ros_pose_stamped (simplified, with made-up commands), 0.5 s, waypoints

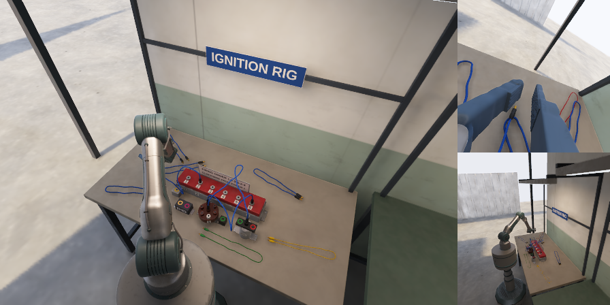R 674 296 166, 47 72 -51, 88 -43 19, 20. Base. Camera -274 -226 1179, 70 4 -71, 7 -100 2
pose: {position: {x: 0.6745, y: 0.2961, z: 0.1655}, orientation: {x: -0.712, y: -0.499, z: -0.457, w: 0.186}}
gripper: {position: 0.0203}
base: {forward: 0.0000, left: 0.0000, turn_left: 0.000}

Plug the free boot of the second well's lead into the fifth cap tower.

pose: {position: {x: 0.6774, y: 0.3035, z: 0.0679}, orientation: {x: -0.736, y: -0.449, z: -0.463, w: 0.206}}
